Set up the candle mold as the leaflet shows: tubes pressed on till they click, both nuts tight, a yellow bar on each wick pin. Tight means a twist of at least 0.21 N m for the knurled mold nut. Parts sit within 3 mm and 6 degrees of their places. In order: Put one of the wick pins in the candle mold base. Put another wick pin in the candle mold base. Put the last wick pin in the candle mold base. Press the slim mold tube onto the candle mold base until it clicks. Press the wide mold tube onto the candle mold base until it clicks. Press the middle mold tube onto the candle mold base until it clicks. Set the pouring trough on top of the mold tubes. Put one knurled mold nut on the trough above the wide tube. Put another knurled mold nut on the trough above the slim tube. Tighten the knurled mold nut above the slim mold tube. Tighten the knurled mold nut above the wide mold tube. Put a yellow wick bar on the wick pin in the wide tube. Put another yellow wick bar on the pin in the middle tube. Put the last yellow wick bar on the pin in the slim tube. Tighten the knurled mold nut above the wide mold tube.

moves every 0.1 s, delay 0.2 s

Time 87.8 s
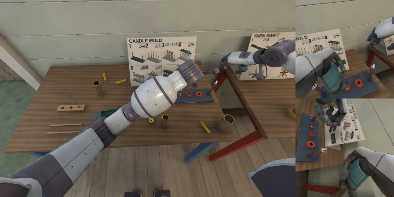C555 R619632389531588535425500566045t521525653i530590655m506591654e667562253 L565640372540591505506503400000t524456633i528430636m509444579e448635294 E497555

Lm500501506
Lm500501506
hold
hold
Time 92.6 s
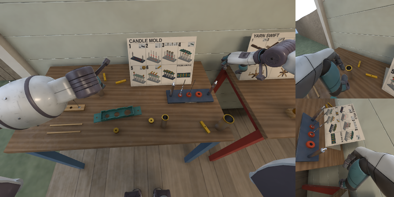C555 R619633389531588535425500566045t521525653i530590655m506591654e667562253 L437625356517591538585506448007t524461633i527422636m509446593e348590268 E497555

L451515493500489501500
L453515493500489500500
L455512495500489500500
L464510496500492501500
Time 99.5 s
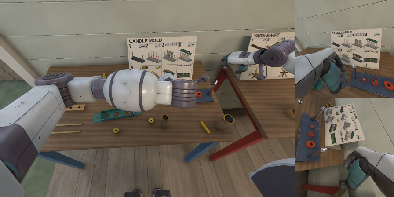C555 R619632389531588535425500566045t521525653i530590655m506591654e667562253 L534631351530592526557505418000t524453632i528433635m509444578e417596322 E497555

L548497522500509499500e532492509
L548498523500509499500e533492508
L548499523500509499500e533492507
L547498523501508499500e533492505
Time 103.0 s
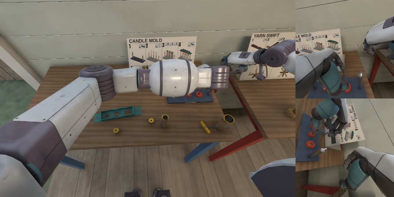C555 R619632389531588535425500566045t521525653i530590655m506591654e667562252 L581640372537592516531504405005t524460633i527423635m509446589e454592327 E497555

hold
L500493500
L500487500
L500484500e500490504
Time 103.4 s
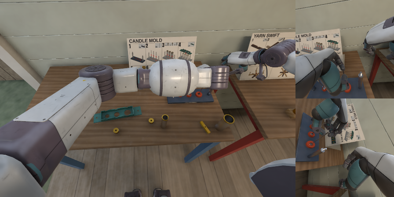C555 R619632389531588535425500566045t521525653i530590655m506591654e667562252 L581640372537592516531504405005t524460633i527423635m509446592e454592327 E497555

L500487500
L500492501
hold
hold
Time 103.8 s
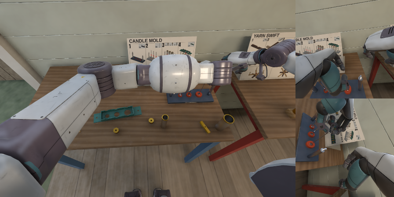C555 R619632389531588535425500566045t521525653i530590655m506591654e667562253 L581634372537591516531504405005t524460633i527423635m509446592e454589329 E497555

L500499500
hold
hold
Lt500501501i499498503m500500501
Lt500510510i499487513m499498514
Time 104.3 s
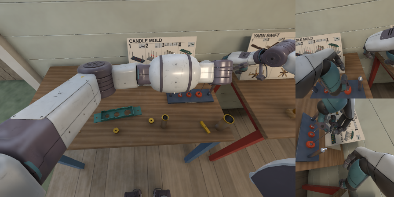C555 R619632389531588535425500566045t521525653i530590655m506591654e667562253 L581633372537592516531504405005t524460633i527423635m509446592e454589329 E497555

Lt501528520i500468520m498485539
Lt500539518i503456514m499449556
Lt499537508i506464504m501435545
Lt497526499i507482498m502448519
Li505494499m502470502
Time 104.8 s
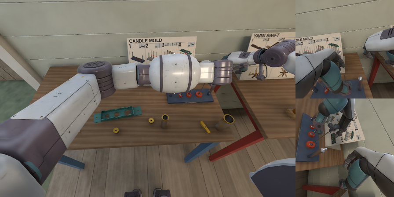C555 R619632389531588535425500566045t521525653i530590655m506591654e667562253 L581634372537592516531504405057t525487653i526389656m507429635e454589329 E497555

Lt498507498m501486499
hold
Lt500501500
hold
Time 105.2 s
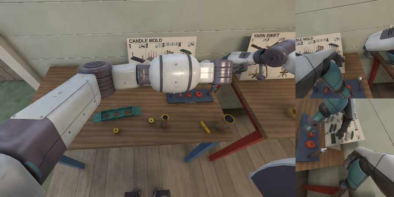C555 R619632389531588535425500566045t521525653i530590655m506591654e667562253 L581634372537592516531504405119t521513652i533371654m509372655e454589329 E497555

L500497500t500492502i500506501m500502500
L499488499t500488502i500509501m500506500
L494481495t500489501i500511501m500509500
L484480486t500491500i500510500m500510500e485492504
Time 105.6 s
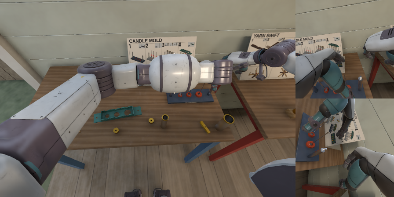C555 R619632389531588535425500566045t521525653i530590655m506591654e667562253 L581633372537592516531504405119t521512652i533372654m509370655e454589329 E497555

L475484479499500500500t500491500i500510500m500511500e476495503
L468491474t500490500i500510500m500511500e471501500
L465497470t500489500i500510500m500511500e468505497
L464500469499500501500t500490500i500511500m500510500e468506496
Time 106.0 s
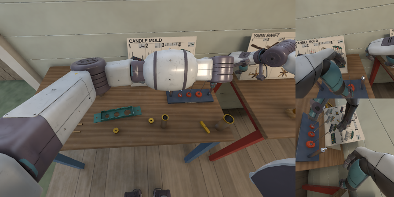C555 R619633389531588535425500566045t521525653i530590655m506591654e667562253 L575625367537591516531503405092t521498654i533387655m509383654e447587330 E497555

L465500469498500501500t500491500i500510500m500510500e468506495
L465502469t500493500i500504500m500506500e469506494
L464502469t500499500i500503500m500505500e469505493
L464504470t500499500m500505500e469506491
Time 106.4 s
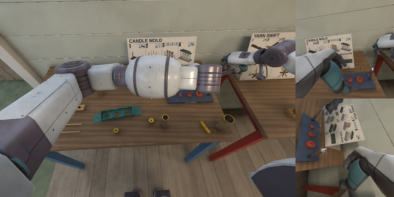C555 R619632389531588535425500566045t521525653i530590655m506591654e667562252 L562624355537591515531503405069t521486654i533399655m509395655e433589328 E497555

L465506470m500501500e469507490
L465510470498500501500t500501500m500501500e469508488
L466514470t500498500m500501500e469509486
L466517471i500502500m500502500e469509485
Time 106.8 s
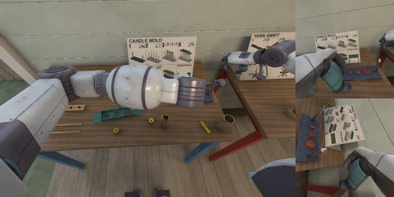C555 R619632389531588535425500566045t521525653i530590655m506591654e667562252 L546625342537592515531502405060t522483654i533403655m509402655e420592325 E497555

L468519472t500500499i501500500m500501500e470510484
L471521475498500500500t500499500e472510484
L475519478i500499500
L481516483t500499500
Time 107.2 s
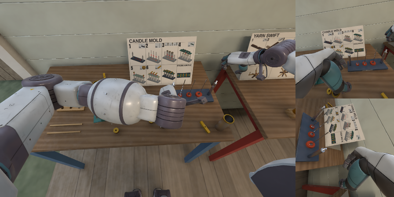C555 R619633389531588535425500566045t521525653i530590655m506591654e667562253 L530633328537592513531501405057t522481653i533404655m509403655e406596318 E497555

L487511489
L494506495
hold
L500500500
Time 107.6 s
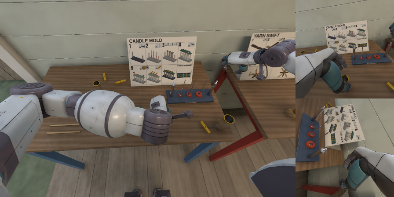C555 R619632389531588535425500566045t521525653i530590655m506591654e667562252 L521639320537592512531500405057t522481653i534403655m509403655e397599312 E497555

hold
L500502500t500498500i500503500m500503500
L500510500500500501500t500495500i500505500m500505500
L500517500i500505500m500505500e499504497
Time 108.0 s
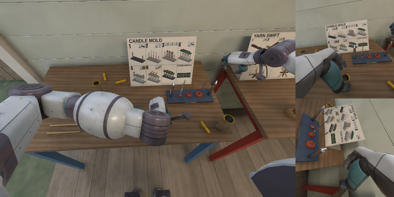C555 R619632389531588535425500566045t521525653i530590655m506591654e667562252 L520640320537592512531500405057t522481653i534403655m509403655e397600312 E497555

L500519500t499500500i500501500m500501500e497504496
L500518500t500496499i500502499m500502499e497505495
L499519499t500499500i500502500m500501500e497507494
L499516499m500501500e497506495
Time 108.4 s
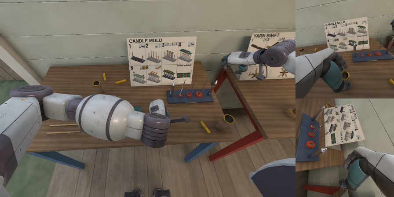C555 R619632389531588535425500566045t521525653i530590655m506591654e667562253 L521645320536592512531500405048t522477653i533408655m509408655e397601311 E497555

L500508500t500496500i500503500m500502500
Lt500499500i500499500m501500500
Li500499500m500500501
Lm500499500
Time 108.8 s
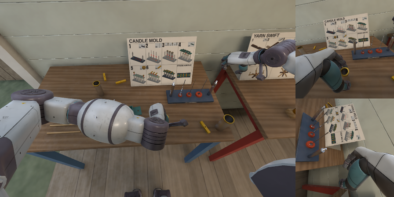C555 R619632389531588535425500566045t521525653i530590655m506591654e667562253 L520652320536592512531500405044t522475653i533410655m509409654e396603309 E497555

Lt500498500i500503500m500502500
Lt500496500i500505500m500506500
L500499500t500496500i500505500m500505500
Lt500496500i500505500m500505500
Lt500496500i500505500m500506500
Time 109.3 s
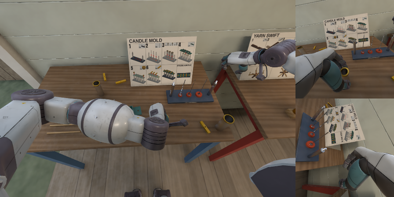C555 R619632389531588535425500566045t521525653i530590655m506591654e667562253 L520652320536592512531500405040t522472653i533412655m509411655e396603309 E497555

Li500505500
Lt499496500i500505500m500506500
Lt499496500i500505500m500506500
Lt500496500i500505500m500506500
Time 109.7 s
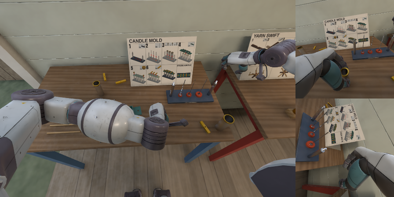C555 R619632389531588535425500566045t521525653i530590655m506591654e667562253 L520652320536592512531500405029t522468653i533418655m509419655e396603309 E497555

Lt500499499i500501499m500502499
L500498500t501487497i499505498m499506497
L500490500t502476493i498510497m499510495
L500482500t503470490i498513496m499513494
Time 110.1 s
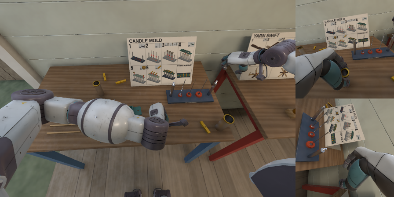C555 R619632389531588535425500566045t521525653i530590655m506591654e667562253 L520651320536592512531500405024t521467654i534423655m509423655e396603309 E497555

L500479500e501491507
L500483500t502476493e501491507
L500491500t501481495i499510497m500511496
hold
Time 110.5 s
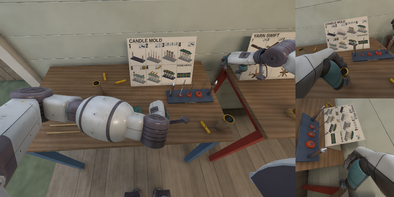C555 R619632389531588535425500566045t521525653i530590655m506591654e667562253 L520645320536592512531500405020t522463653i534423654m509423655e397601310 E497555

L500499500
hold
hold
L505493508
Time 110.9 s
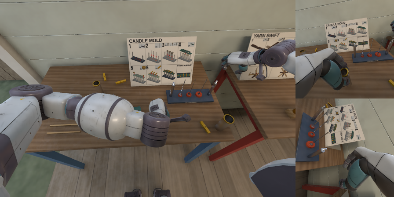C555 R619633389531588535425500566045t521525653i530590655m506591654e667562253 L520643320536592512531500405021t522464653i534423654m509423655e397600311 E497555

L510486517
L516479525499500501500t501479493i498510497m499511495e515486516
L519475531t501480494i498509497e519482519
L521471534500500502500t502479494i498510497e520480520
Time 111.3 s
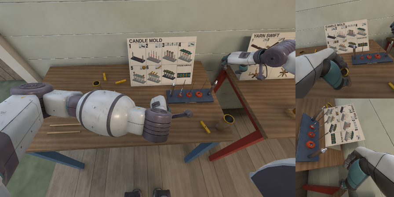C555 R619632389531588535425500566045t521525653i530590655m506591654e667562253 L522641322536592512531500405021t522464653i534423654m509423655e399599313 E497555

L521471534t501480494e521480519
L521470535500500501500i498509497e521479518
L520470535500500501500t502477493i498511497m499512495e521480517
L521469535500500501500t502475492i498512496m499513494e521479516
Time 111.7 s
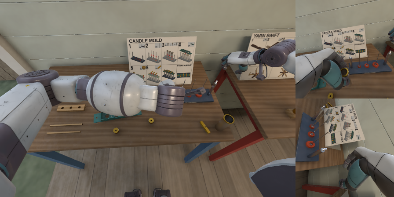C555 R619632389531588535425500566045t521525653i530590655m506591654e667562253 L531628337534593511531500405020t522464653i534423654m509423655e407591321 E497555

L522470535500500501500t502476492e522479514
L522469536500500501500t501479494i498510497m500511496e522478513
L521470535500500501500t502476493i498511497m499512495e522479512
L520473534500500501500t502473491i498513496m499514494e521480511
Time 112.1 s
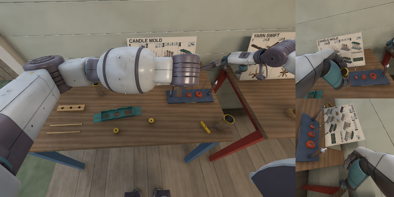C555 R619632389531588535425500566045t521525653i530590655m506591654e667562252 L539617351533594510531499405020t522464653i534423654m509423654e417581328 E497555

L518477532t502472490i498514495e520483509
L512493521501500500500e513493505
L506509510
L501511503501500500500t502473491
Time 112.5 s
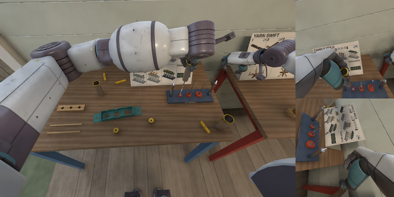C555 R619633389531588535425500566045t521525653i530590655m506591654e667562253 L548605366531595509531499405020t522464653i534423655m509423655e427573333 E497555

L500504501t501479494i498510497m500512495
Lt501481494i498509497m500511495
hold
L500500500
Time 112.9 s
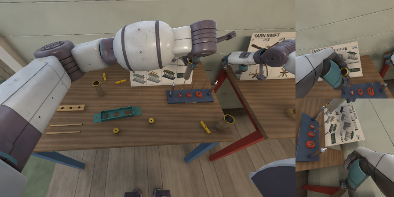C555 R619632389531588535425500566045t521525653i530590655m506591654e667562252 L551606370530595510531500405020t521464653i534424654m509423655e428573333 E497555

hold
L500506500
L500516500
L500527500500500501500
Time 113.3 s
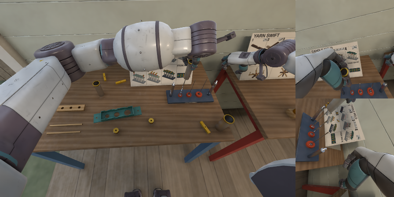C555 R619632389531588535425500566045t521525653i530590655m506591654e667562252 L551606370530595510531500405020t521464653i534424654m509423655e428574333 E497555

L500534500e498514495
L500538500e497515494
L499539500e497518493
L499540500t502477493i498511496m499512495e498520492
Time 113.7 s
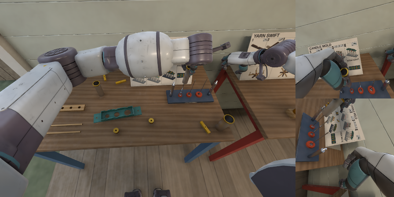C555 R619632389531588535425500566045t521525653i530590655m506591654e667562252 L551617370529595510531500405020t521464653i534424654m509423655e428579332 E497555

L500539500t502480494i498509497m499510496e499519492
L500534500t502479494i498510497m499511496e499516493
L500528499t502476493i498511497m499512495e499513494
L500518499t502473491i498513496m499514494e500509496
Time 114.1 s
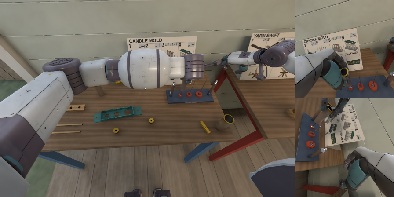C555 R619632389531588535425500566045t521525653i530590655m506591654e667562252 L550632370529595510531500405020t521464653i534424654m509423655e427587329 E497555

L500507500t503472490i498514495e500503499
Lt503472491
L500500500
hold
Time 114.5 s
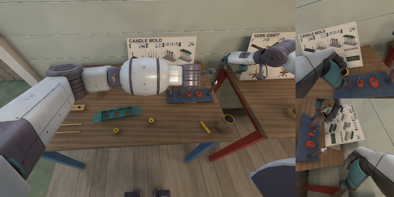C555 R619632389531588535425500566045t521525653i530590655m506591654e667562252 L550642370529595510531501405020t522464653i534424655m509423655e427591327 E497555

L500501500
L500504500
L500506501
L500507500
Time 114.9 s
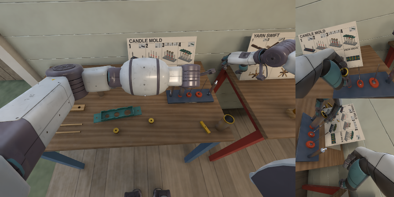C555 R619632389531588535425500566045t521525653i530590655m506591654e667562252 L550643370529595510531501405020t522464653i534424654m509423655e427591327 E497555

L500506500
hold
hold
Lt501479494i497510497m500512495
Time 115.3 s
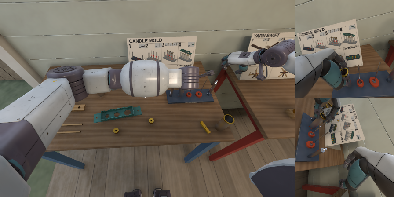C555 R619632389531588535425500566045t521525653i530590655m506591654e667562252 L550646370529595510531501405020t522464653i534424654m509423655e427592326 E497555

Lt501481495i498509497m500511496
L500502500
L500506500
L500509499
L500510500
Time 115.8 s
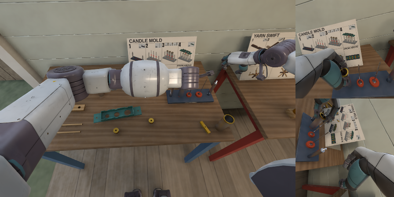C555 R619632389531588535425500566045t521525653i530590655m506591654e667562252 L550646370529595510531501405020t521465653i534424654m509423655e427592326 E497555

L500510500t502477493i498510497m499511495
Lt502474491i498512496m499513494
Lt502471491i497513496m499514494
Lt503472490
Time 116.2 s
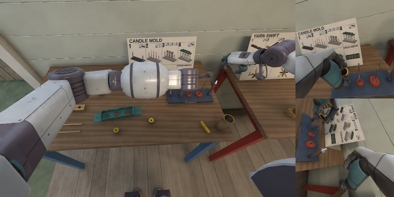C555 R619632389531588535425500566045t521525653i530590655m506591654e667562253 L551648371530595511531501405020t522464653i534424654m509423654e428594326 E497555

hold
L500505500
L500500500500500500500e500497502
L500497500e499495502
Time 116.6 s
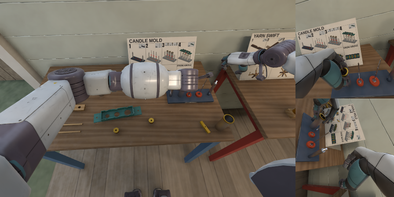C555 R619633389531588535425500566045t521525653i530590655m506591654e667562253 L551647371530595511531501405020t522463653i533424654m509423654e428594326 E497555

hold
hold
hold
hold
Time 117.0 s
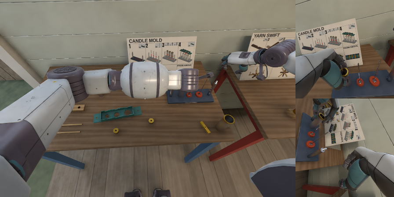C555 R619632389531588535425500566045t521525653i530590655m506591654e667562252 L550647370530595511531501405020t522464653i533423655m509423654e427593326 E497555

Lt501486496i499507498m500508497
Lt501500500i500501500m500501500
Lt500501500i500499500m500499500
hold
Lt500499500i500499500m500499500
Lt500500499i500499500m500499500
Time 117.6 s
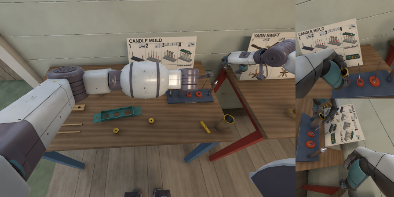C555 R619632389531588535425500566045t521525653i530590655m506591654e667562252 L550647370530595511531501405023t522466653i534423655m509422655e427592326 E497555

Lt500504499i500495499m500495499
Lt500508500i500489499m500490499
Lt500509501m500490500
Lt500504500m500494500
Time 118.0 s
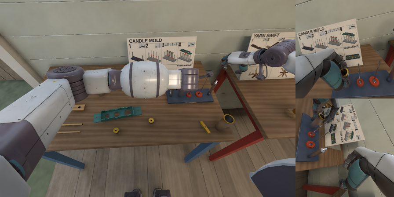C555 R619632389531588535425500566045t521525653i530590655m506591654e667562253 L551647370530595511531501405027t521467652i534420655m509419655e427592326 E497555

Lt500501500
hold
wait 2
L500489500t500504500i500496500m500496500
L500476500t500508500i500492500m500492500
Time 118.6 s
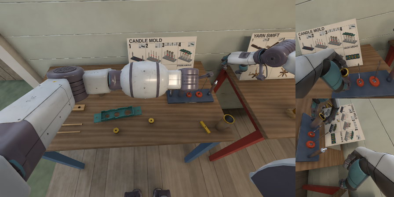C555 R619632389531588535425500566045t521525653i530590655m506591654e667562253 L550647370530595511531501405044t521474653i534410654m509410654e427592326 E497555

L500465500t500510500i500490500m500490500e500483507
L501463499t500511500i500489500m500489500e500481508
L505461495500501499500e503482508
L511467488500502499500e507487507
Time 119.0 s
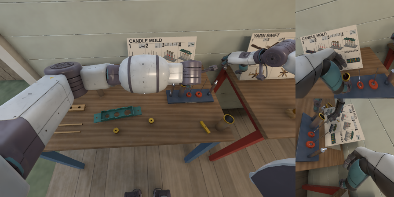C555 R619632389531588535425500566045t521525653i530590655m506591654e667562253 L550638370530595511531501405058t521481653i534403654m509402654e427589328 E497555

L521479478500503498500e514496504
L530493468500504497500e520506501
L534501462501505496500e523511499
L534503462501505496500e524511498
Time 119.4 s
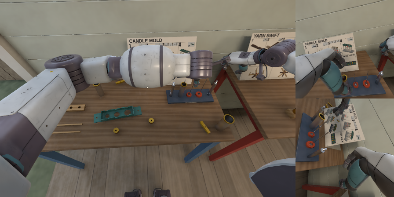C555 R619632389531588535425500566045t521525653i530590655m506591654e667562253 L557624363533594510528501404073t521488653i534395654m509395654e430584330 E497555

L534502462501505495500e525511497
L534503463500505495500e525512496
L533508463500506496500e525514494
L533510463501506495500e525514493
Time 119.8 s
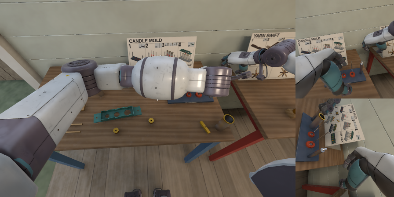C555 R619632389531588535425500566045t521525653i530590655m506591654e667562253 L572624346540591509521501402073t521488653i534395654m509395654e441588330 E497555

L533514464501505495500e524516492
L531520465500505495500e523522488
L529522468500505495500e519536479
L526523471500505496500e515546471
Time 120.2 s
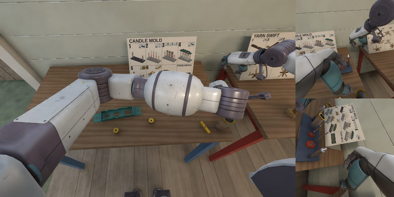C555 R619633389531588535425500566045t521525653i530590655m506591654e667562253 L587629331546588506513500401073t521488653i534395654m509395654e452594327 E497555

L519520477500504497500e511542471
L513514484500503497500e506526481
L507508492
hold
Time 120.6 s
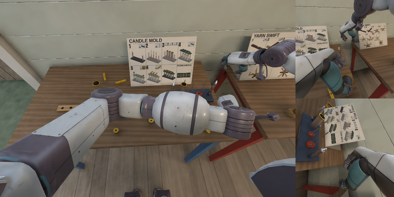C555 R619632389531588535425500566045t521525653i530590655m506591654e667562253 L597638319551586503506500400073t521488653i534395654m509395654e459611316 E497555

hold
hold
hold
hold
